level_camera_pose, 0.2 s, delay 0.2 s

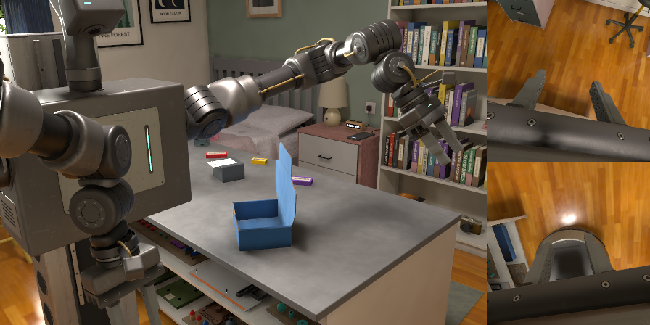R -178 455 575, 17 98 -9, -70 6 -72, 44. L 426 287 896, 53 78 -35, -67 13 -73, 64. Base. Camera 1209, -1 31 95, 100 3 0
R456614394517598491430506428044 L607572474553578465433513427064 B500500500

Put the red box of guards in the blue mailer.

R455613394517598491430506428044 L606571475553577465433513427064 B417500502
